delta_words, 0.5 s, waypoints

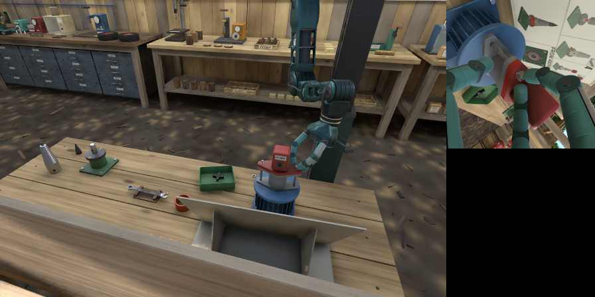R 237 483 623, -59 72 -37, -62 -70 -37, 33, tips 0 -47 153, 12 7 152, -12 7 153. Base. Camera 692, -1 56 83, 100 1 0

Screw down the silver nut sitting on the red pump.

R right 3 down 6 near 7 cw 31 close 2t500500501i496498499m500500500 B500500500
